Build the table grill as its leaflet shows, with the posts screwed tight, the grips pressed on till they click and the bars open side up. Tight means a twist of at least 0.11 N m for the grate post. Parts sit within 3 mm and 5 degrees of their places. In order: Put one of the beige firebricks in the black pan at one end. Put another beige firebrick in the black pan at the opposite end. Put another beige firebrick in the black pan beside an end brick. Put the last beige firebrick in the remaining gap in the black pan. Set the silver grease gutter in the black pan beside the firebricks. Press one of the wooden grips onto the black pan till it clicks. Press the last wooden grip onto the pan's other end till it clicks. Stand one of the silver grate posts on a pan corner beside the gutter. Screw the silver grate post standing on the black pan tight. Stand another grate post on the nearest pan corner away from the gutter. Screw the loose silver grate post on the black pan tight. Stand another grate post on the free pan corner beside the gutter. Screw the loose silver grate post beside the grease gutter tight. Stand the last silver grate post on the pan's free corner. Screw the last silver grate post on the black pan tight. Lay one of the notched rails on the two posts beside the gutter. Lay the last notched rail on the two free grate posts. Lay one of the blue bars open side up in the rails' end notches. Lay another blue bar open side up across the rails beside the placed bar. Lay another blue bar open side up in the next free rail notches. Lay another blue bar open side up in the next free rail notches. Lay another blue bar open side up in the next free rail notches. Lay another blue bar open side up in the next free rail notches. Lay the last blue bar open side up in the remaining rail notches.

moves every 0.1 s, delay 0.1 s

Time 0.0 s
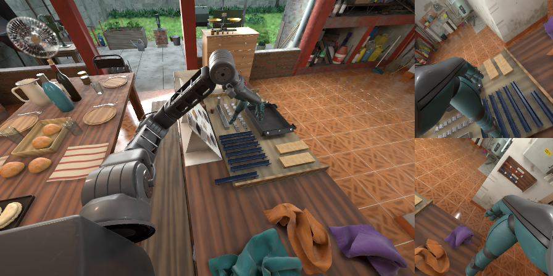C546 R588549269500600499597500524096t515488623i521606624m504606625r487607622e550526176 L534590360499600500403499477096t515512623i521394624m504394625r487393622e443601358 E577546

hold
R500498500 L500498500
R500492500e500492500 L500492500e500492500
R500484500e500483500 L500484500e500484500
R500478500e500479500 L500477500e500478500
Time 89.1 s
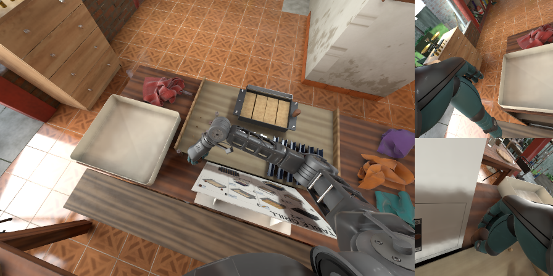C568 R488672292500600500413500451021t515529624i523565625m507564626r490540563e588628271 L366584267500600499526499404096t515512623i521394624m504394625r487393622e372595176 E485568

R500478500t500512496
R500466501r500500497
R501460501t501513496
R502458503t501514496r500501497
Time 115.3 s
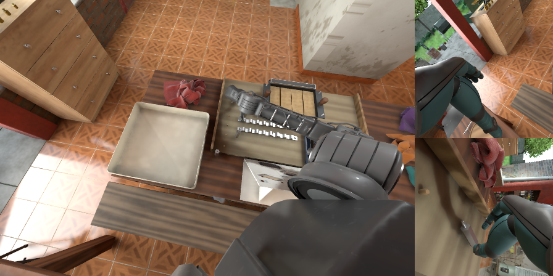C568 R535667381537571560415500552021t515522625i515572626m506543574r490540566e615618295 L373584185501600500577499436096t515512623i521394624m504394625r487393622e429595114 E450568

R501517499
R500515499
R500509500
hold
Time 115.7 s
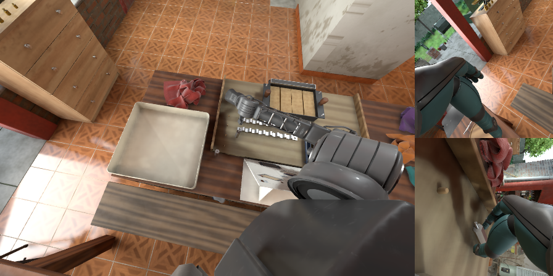C568 R535674381537571560415500552021t515522625i515572626m506543574r490540566e614621293 L373584185501600500577499436096t515512623i521394624m504394625r487393622e429595114 E450568

hold
Rt500506500i500495500
hold
Rt500506500i500494500
Rt500505500i500494500
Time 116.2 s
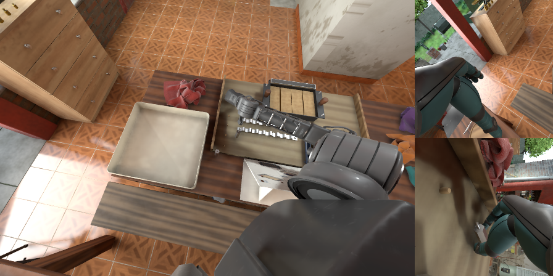C568 R535674381537571560415500552014t515527625i515568626m506543574r490540566e614621293 L373584185501600500577499436096t515512623i521394624m504394625r487393622e429595114 E450568

Rt500505500i500494500
Rt499505500i500494500
Rt500503500i500498500
Rt500507498i501493498m500500499
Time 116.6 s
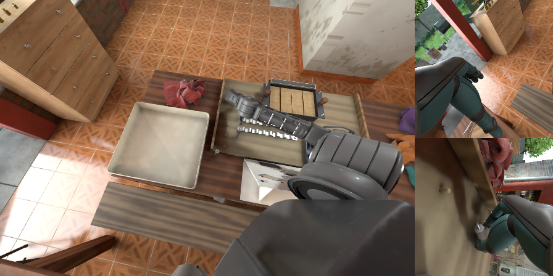C568 R535674381537571560415500552008t515530625i515563626m506543574r490540566e614621293 L373584185501600500577499436096t515512623i521394624m504394625r487393622e429595114 E450568

Rt501513495i502487495m500500497r500500497
Rt502518493i503482493
Rt501517494m500500497r500500497
Rm500500497r500500497
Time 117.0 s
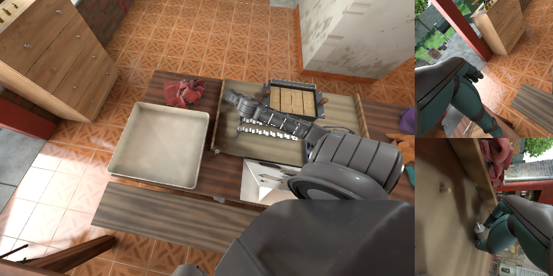C568 R535674381537571560415500552005t516532624i516561625m506544572r490540563e614621293 L373584185501600500577499436096t515512623i521394624m504394625r487393622e429595114 E450568

Rm500500497
Rm500500497r500501497
hold
R500497500i502484495m500500497r500501497
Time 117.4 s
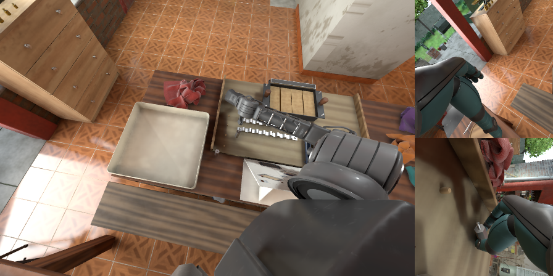C568 R535674381537571560415500552005t516532624i516561625m507544568r490541559e614621293 L373584185501600500577499436096t515512623i521394624m504394625r487393622e429595114 E450568

R500485501
R501472503499500501500m500500497r500501498
R503473506495501504500e510482512
R503482506491502508500
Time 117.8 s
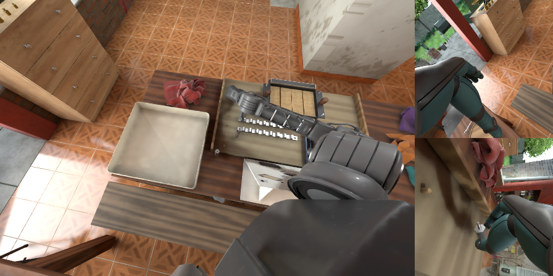C568 R535666381536572559415499552005t516532624i515561625m507544565r490542557e615619295 L373584185501600500577499436096t515512623i521394624m504394625r487393622e429595114 E450568

R502489505488502510500i503484494m500501498r500501499
R502493505486503512500
R503494506486503512500
R503495505486503512500
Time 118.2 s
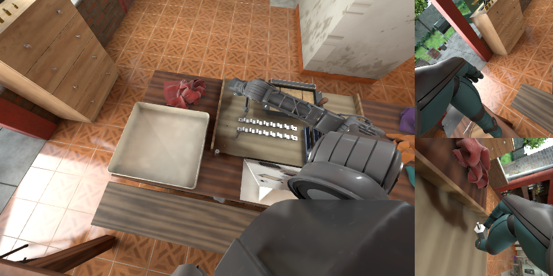C568 R536662383524588540418497557006t516532624i516561625m507545563r490543556e619611300 L373584185501600500577499436096t515512623i521394624m504394625r487393622e429595114 E450568

R503495505486503512500
R503496506486503513500
R503497506486503513500
R504498506486503512500
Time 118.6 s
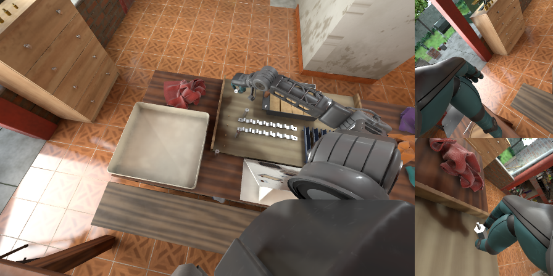C568 R537661385508598519421494561006t516532624i516561625m507545563r490543556e620607302 L373584185501600500577499436096t515512623i521394624m504394625r487393622e429595114 E450568

R504498506486502512500
R503498506486502512500
R503499506486503512500
R504500506486503512500
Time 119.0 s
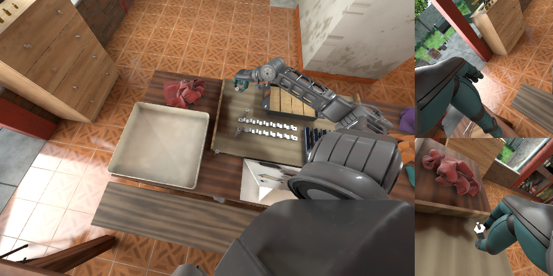C568 R538661387493600500424494565006t516532624i516561625m507545563r490543556e620606304 L373584185501600500577499436096t515512623i521394624m504394625r487393622e429595114 E450568

R504500506486503513500
R503500506486503513500
R503501505486503512500t502517494
R503501505486503512500e491505507
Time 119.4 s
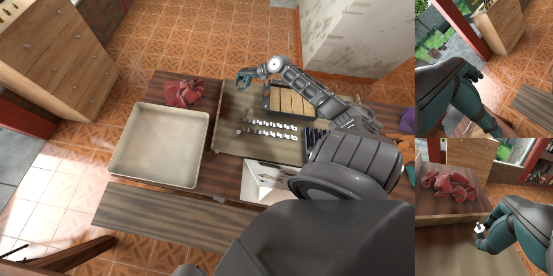C568 R539661388474594480428495569006t515532624i516561625m507545563r490543556e616609306 L373584185501600500577499436096t515512623i521394624m504394625r487393622e429595114 E450568

R504501505486503512500
R504502505486503512500
R503502504486503512500
R502503504487502511500
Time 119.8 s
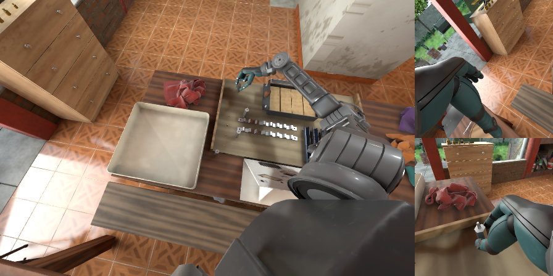C568 R539661390456582462432498573006t516532624i516561625m507545563r490543556e611612309 L373584185501600500577499436096t515512623i521394624m504394625r487393622e429595114 E450568

R503505506490502508500
R503507507494501505500
R502505504
hold
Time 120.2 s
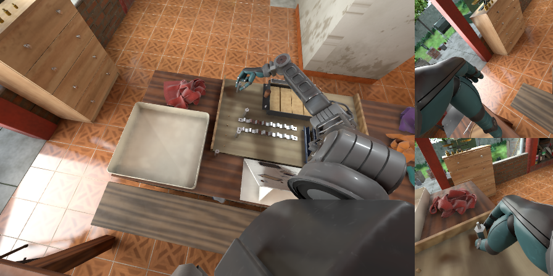C568 R540663392447571453434500575006t516532624i516561625m507545563r490543556e605614312 L373584185501600500577499436096t515512623i521394624m504394625r487393622e429595114 E450568

R501500500500500500500
hold
R500501500
R500504500501500500500
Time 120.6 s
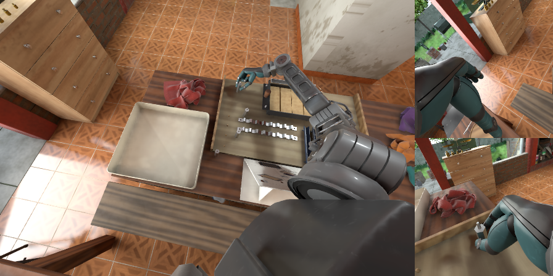C568 R540663392447571453434500575006t516532624i516561625m507545563r490543556e605615313 L373584185501600500577499436096t515512623i521394624m504394625r487393622e429595114 E450568

R500508499
R500510499
R500509500t501513496i501488496
R500505501t500504499i500496499
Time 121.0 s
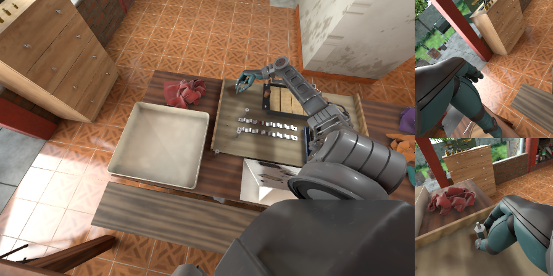C568 R540667392447571454434500575006t516532624i516561625m507545563r490543556e604616312 L373584185501600500577499436096t515512623i521394624m504394625r487393622e429595114 E450568

Rt500499500i500501500
Rt500497500i500503500
Rt500495500i500505500
Rt500489500i500512500m500499505r500498504
